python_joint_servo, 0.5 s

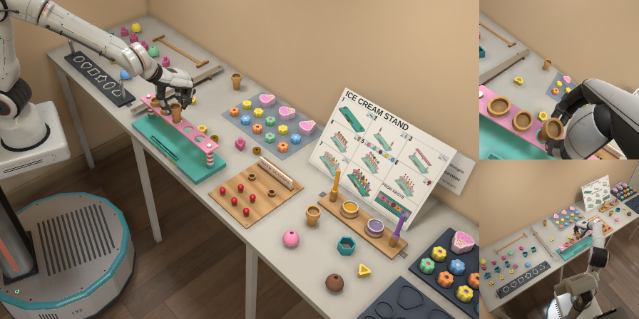R joints 33 8 111 30 49 -88, 577 -195 189, 1 1 -100, 97 26 1, 37, tips 21 33 177, 34 93 178, 9 90 178, -14 60 80, -31 59 72. Torso joints 482. Base. Camera 219 -1466 1204, 31 64 -70, 90 -43 0
arm.servo_j([0.571, 0.143, 1.943, 0.521, 0.849, -1.539])
arm.gripper.move(0.037)
arm.move_thumb(0.021, 0.033, 0.177)
arm.move_index(0.034, 0.093, 0.178)
arm.move_middle(0.009, 0.090, 0.178)
arm.move_ring(-0.014, 0.060, 0.080)
arm.move_little(-0.031, 0.059, 0.072)
torso.move(0.482)
base.move(0.000, 0.000, 0.000)

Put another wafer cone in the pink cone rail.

arm.servo_j([0.571, 0.200, 1.987, 0.635, 0.766, -1.631])
arm.gripper.move(0.022)
arm.move_thumb(0.022, 0.046, 0.174)
arm.move_index(0.033, 0.085, 0.177)
arm.move_middle(0.009, 0.085, 0.176)
arm.move_ring(-0.014, 0.060, 0.079)
arm.move_little(-0.030, 0.059, 0.072)
